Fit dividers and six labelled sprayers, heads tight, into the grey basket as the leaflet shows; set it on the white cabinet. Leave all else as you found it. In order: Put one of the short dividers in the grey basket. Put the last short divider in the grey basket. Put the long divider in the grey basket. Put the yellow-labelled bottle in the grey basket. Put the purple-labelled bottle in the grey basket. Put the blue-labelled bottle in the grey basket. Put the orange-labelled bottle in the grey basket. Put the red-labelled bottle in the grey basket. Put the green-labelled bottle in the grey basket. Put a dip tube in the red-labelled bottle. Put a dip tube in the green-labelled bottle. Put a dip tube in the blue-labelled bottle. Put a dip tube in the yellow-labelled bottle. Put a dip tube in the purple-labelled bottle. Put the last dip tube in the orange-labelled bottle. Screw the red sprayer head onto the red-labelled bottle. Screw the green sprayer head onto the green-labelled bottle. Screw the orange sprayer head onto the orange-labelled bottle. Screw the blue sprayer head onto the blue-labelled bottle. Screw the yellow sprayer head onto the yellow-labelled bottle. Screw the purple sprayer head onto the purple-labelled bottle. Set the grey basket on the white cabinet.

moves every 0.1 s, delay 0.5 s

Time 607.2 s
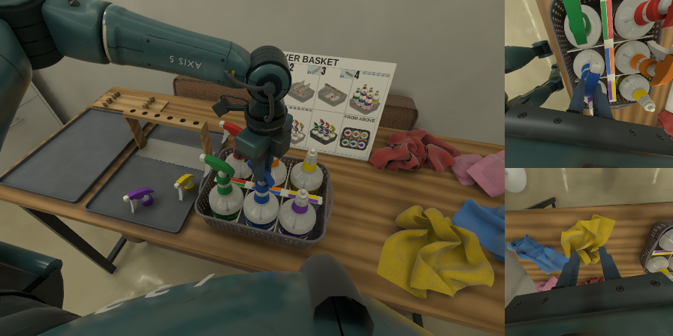C548 R604584286501599516400500508035e638538211 L511595333500600500554500584014e438522328 E515548

L498515499499512501500
L498516500498525501500e503508502
L497517500498539501500e502509502
L497517499498549501500e500510502
L497517499498554501500e500511502
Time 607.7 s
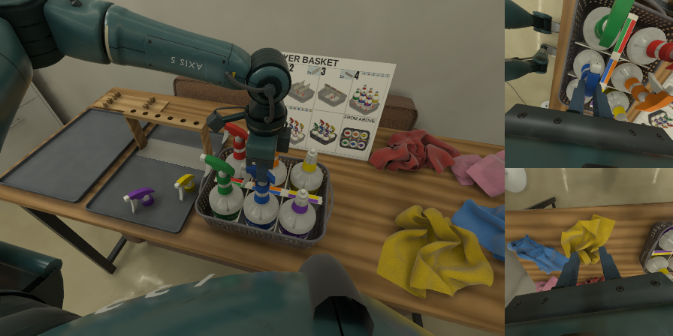C548 R605584286501599517400500508035e639538211 L511596334500600500519500598014e438522328 E515548

L497517499498555501500e499511502
L497517499498555501500e499511502
L497517500498555501500
L496517500498555501500
L496517500498555501500
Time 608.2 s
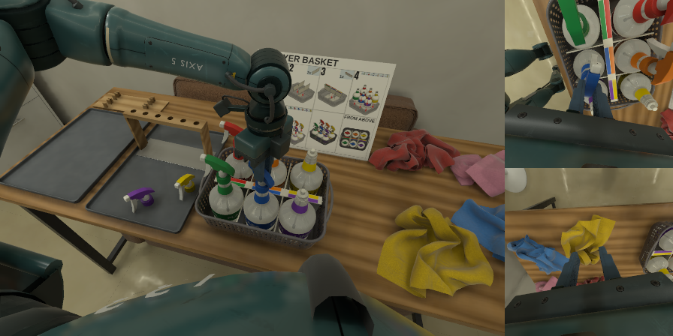C548 R605584286501599517400500508035e638538211 L511596334500600500579500561014e438523329 E515548

L496517500498556501500
L496517500498555502500
L496517500498556502500e503509502
L496517501498555502500e500507501
L496517501498555502500e500508501
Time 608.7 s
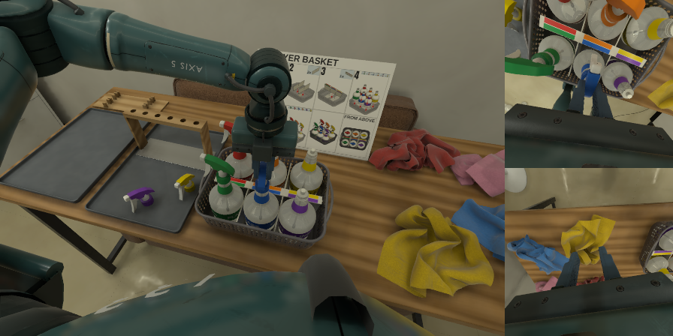C548 R604583286501599517400500508035e638538211 L511596334500600500594500466014e437525329 E515548

L496517501498556502500e502511502
L496517501498555502500e501510502
L496517501499555501500e500508501
L497517501499555501500
L497517501499555502500
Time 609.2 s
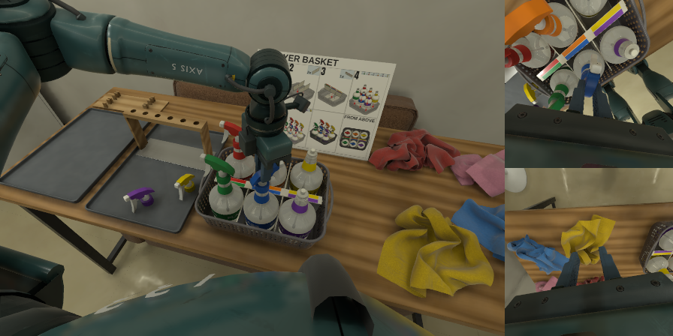C548 R604583286501599517400500508035e638537211 L511596334500600500531500405014e437526329 E515548

L497517501499555501500
L497517501499555501500
L498517500499556501500
L498517499499556501500e502507501
L498517499499555501500
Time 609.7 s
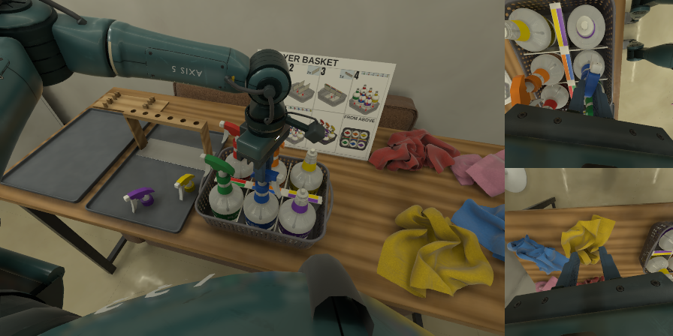C548 R604583286501599517400500508035e638538211 L511596334500600500429500430014e437528329 E515548

L498517499499555501500
L498517499498556501500
L498517499498556501500
L497517498498556501500
L497517498498552501500e502507501
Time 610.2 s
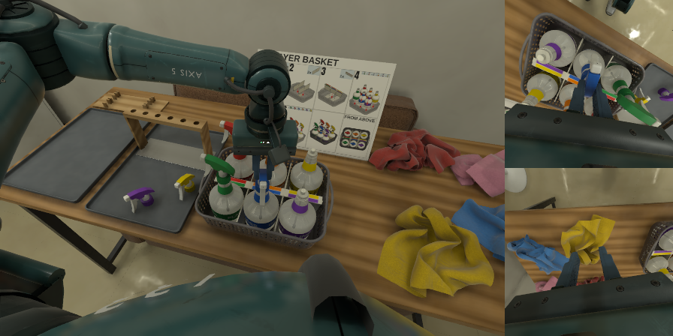C548 R605583286501599517400500508035e639538211 L511597334500600500402500522014e436530329 E515548

L497517499498534501500e502506501
Le502507501
hold
hold
hold
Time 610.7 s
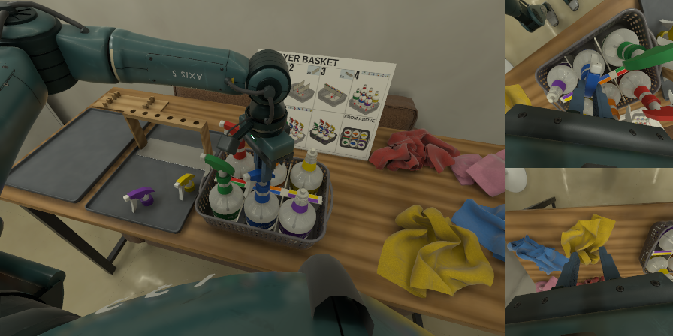C548 R605583286501599517400500508035e638538211 L511597334500600500464500593014e436531329 E515548

L498508499499502501500
L499500499500500500500
L500498499500490500500
L500498499500478500500
L500499500500465500500
L500500501500455500500e501494499
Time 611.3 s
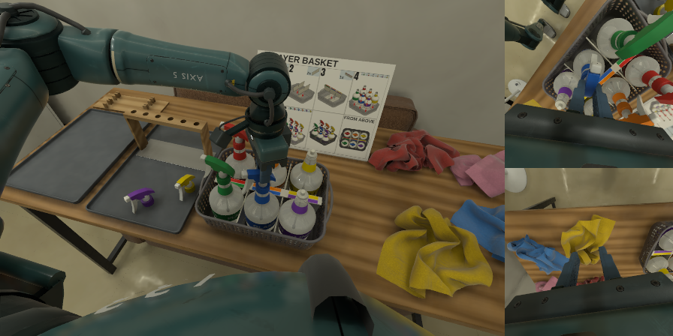C548 R604584286501599517400500508035e638538211 L511597334500600500474500597014e436531329 E515548

L500501501500450500500
L500501500500453500500
L500506500500471500500
L499511500499490501500
L498514500
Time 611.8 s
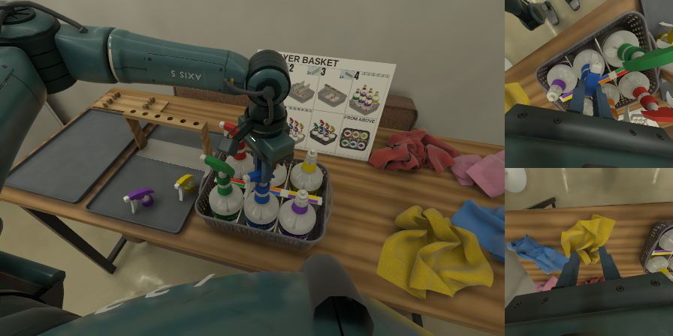C548 R604583286501599516400500508035e638538211 L511596334500600500431500573014e436529329 E515548

L498516499499502501500
L498516499499512501500
L498517499499524501500
L497517499499537501500
L497517499498547501500
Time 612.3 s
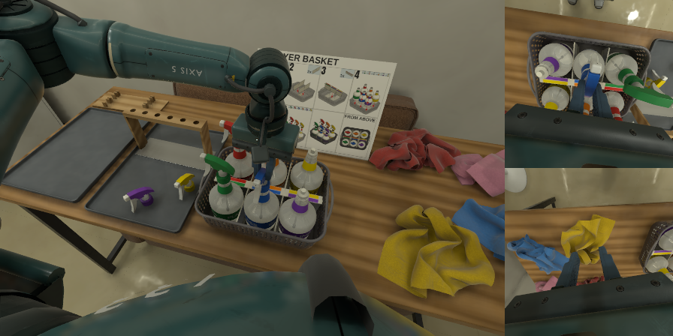C548 R605583286501599517400500508035e638538211 L511596334500600500407500536014e437529329 E515548

L497518499498552501500
L497518499498549501500e501507501
L497518498498532501500
hold
hold
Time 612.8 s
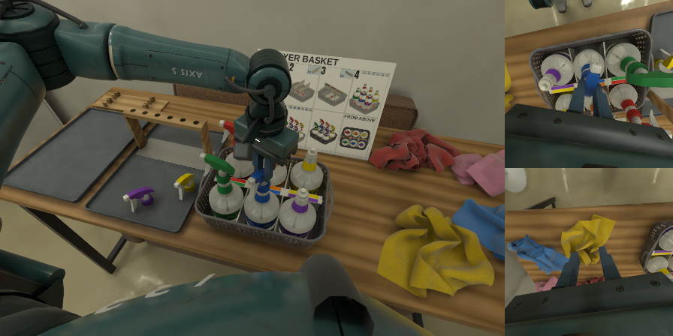C548 R604583286501599517400500508035e638538211 L511596335500600500434500575014e436530329 E515548

hold
L498508499499503501500
L499500499500501500500
L499499499500490500500
L500499499500477500500
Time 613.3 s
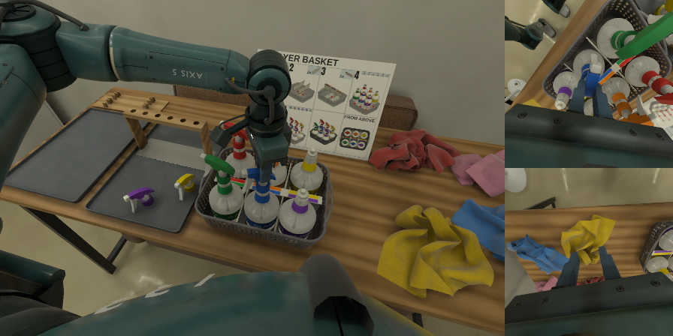C548 R605583286501599517400500508035e638538211 L511597335500600500473500596014e437530329 E515548

L501499500500463500500
L501500501500452500500
L500500501500448500500e502496500
L500500500500448500500
L500500500500447500500
L500500501500447500500e502497500
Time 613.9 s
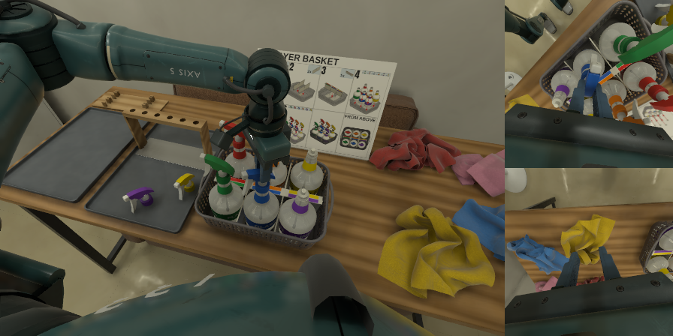C548 R604583286501599516400500508035e638538211 L511596334500600500459500591014e436530329 E515548

L500500501501447500500
L500500500501447500500
L499500500500447500500e501495499
L499500500500447500500
L499500500500447500500
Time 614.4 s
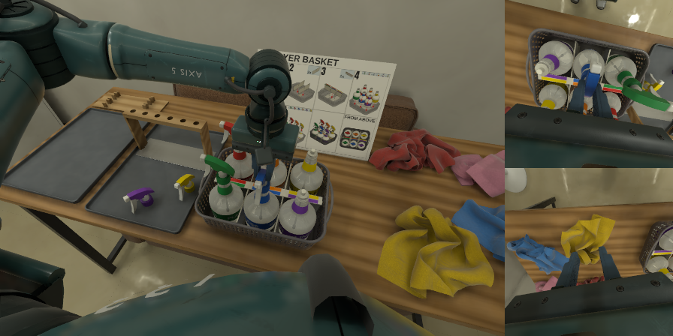C548 R604584286501599516400500508035e638537211 L511596334500600500400500510014e437529329 E515548

L500500500500447500500
L500500500501447500500
L500500500501447500500e500493499
L499500500500447500500
L499500500500447500500
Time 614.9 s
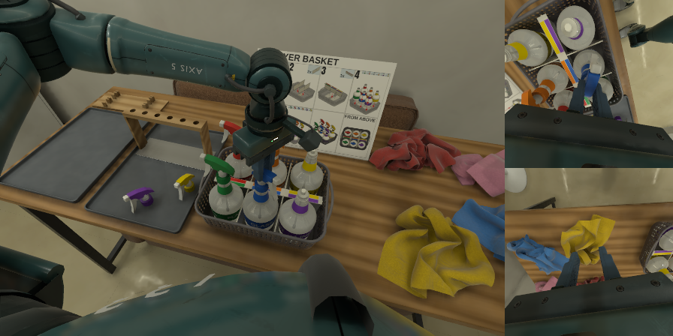C548 R604583286501599516400500508035e638538211 L511596334499600501438500422014e437526328 E515548

L500500500500447500500
L500500499500447500500
L500500499501447500500e501493499
L500500499501447500500
L500500499500447500500
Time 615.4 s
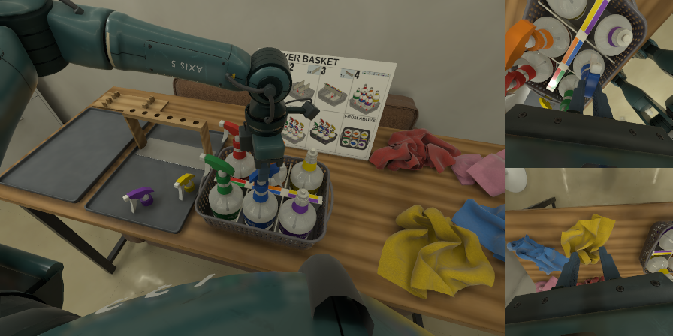C548 R604583286501599516400500508035e638538211 L510596334499600500531500405014e438524328 E515548

L500501500500447500500
L500500500500446500500
L500500500500447500500e504493499
L500500500500447500500
L501500500500447500500
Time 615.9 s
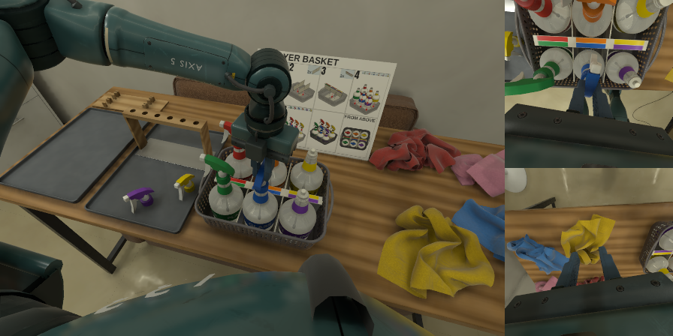C548 R604583286501599516400500508035e638538211 L511596334499600500597501474014e438522328 E515548

L501500499500447500500
L500500500500450500500
L500500500500469500500
L500501500500489500522
Le502497499
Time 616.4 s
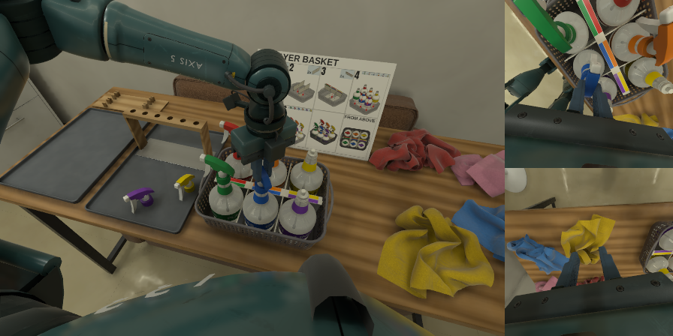C548 R604584286501599516400500508035e638538211 L511597334500600500574500567014e439519327 E515548

hold
hold
hold
hold
L500498500
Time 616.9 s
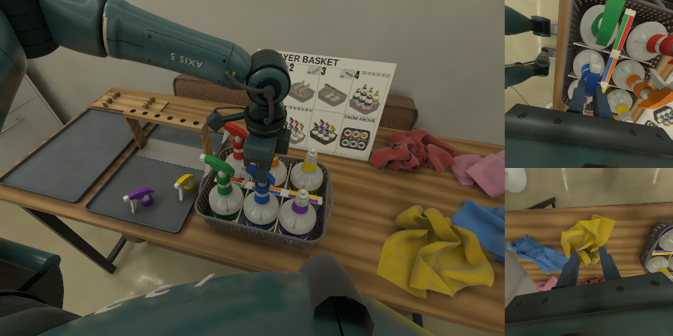C548 R604584286501599516400500508035e638538211 L511597334500600500525500597020e439518327 E515548

L500488500
L499477501
L491473505500503500500
L481476509500508500500
L466483517500520500500
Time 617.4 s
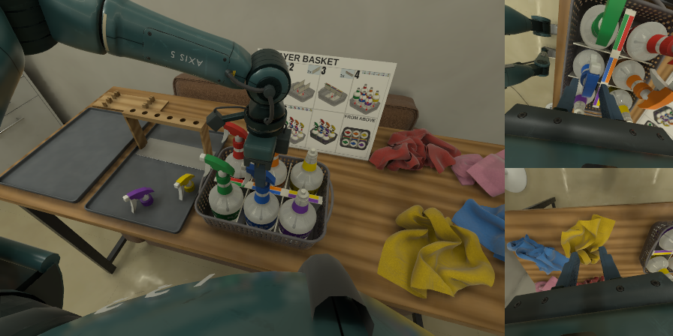C548 R604583286501599516400500508035e638538211 L511596334500600500525500597036e439517327 E515548

L453491524500533500500
L445497528500540501500
L445502527500542501500
L446508527500543500500e464513485
L448515526500544500500
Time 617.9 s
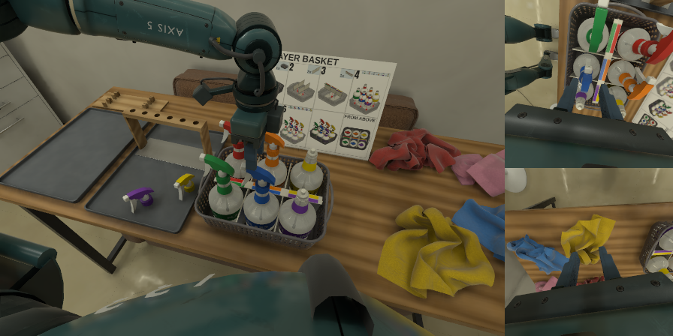C548 R604583286501599516400500508035e638538211 L503584338500600500539500592036e430513323 E515548

L454528523500544501500
L461540520501543501500
L472550514501541500500
L482554508500538500500
L491546504500526500500
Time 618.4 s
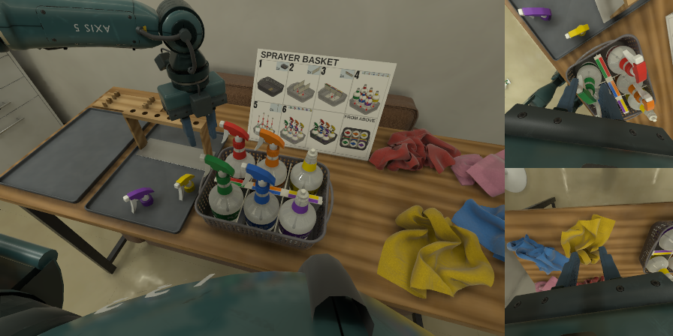C548 R605584286501599517400500508035e638538211 L473587353500600500592500538036e408521316 E515548

L497534502501513500500e504511504
L500518500501504500500e504502503
L500505500500501500500e503500502
hold
L500499500
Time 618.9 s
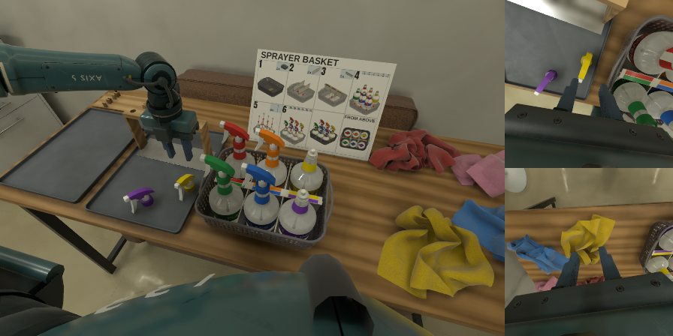C548 R605584286501599516400500508035e638538210 L460612359500600500596500471036e404533314 E515548

hold
hold
L500505501500496500500
L499511503500491500500
L499514504500488500500
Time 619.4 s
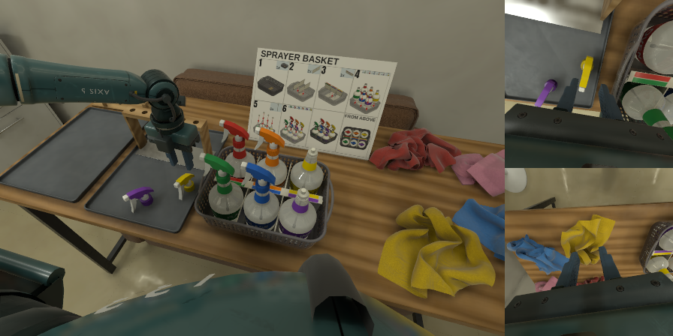C548 R604583286501599516400500508035e638538211 L459616360500600500594500467036e405533315 E515548

L499517504500487500500
L499521503500489500500
L499525502500493500500
L499524501500497500500
L499520500501499500464
L500511500
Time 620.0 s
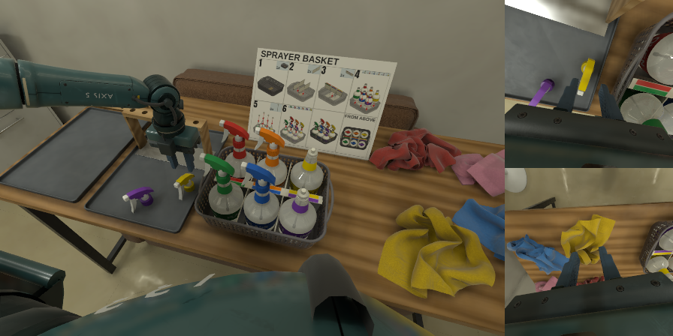C548 R604583286501599516400500508035e638538211 L459620361500600500598500480036e407536316 E515548

hold
hold
hold
hold
L500497500
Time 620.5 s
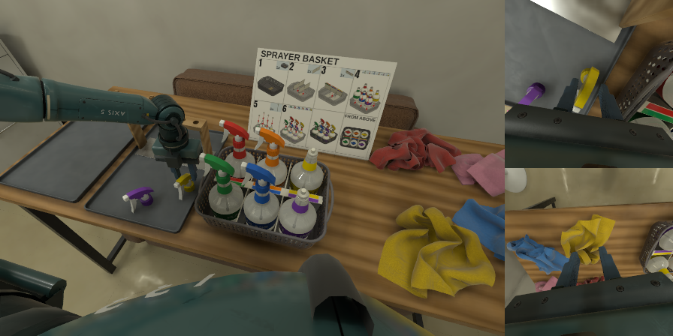C548 R604583286501599516400500508035e638538211 L459632361500600500599500490029e409541318 E515548

L500486500500499500500
L500471500500497500500
L502455500499487500500e492478494
L503443500499476500500
L506438500500467500500
